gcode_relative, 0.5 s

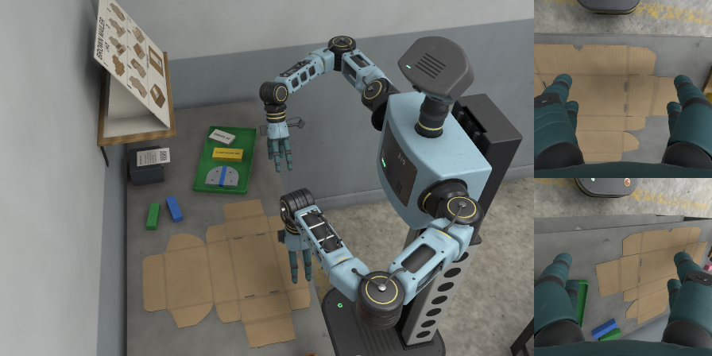R 371 -263 176, 0 42 -91, 0 91 42, 112, tips 19 -66 131, 19 66 131, -19 66 131, -19 -66 131. L 405 90 147, -1 0 -100, 0 100 0, 112, tips 19 66 131, 19 -66 131, -19 -66 131, -19 66 131. Base. Camera 624 831 1249, -13 -69 -72, -98 20 -1

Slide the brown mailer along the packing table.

T1 G91 G1 X0.1 Y-0.4 Z-0.1
T2 G91 G1 X71.4 Y-49.9 Z-64.4
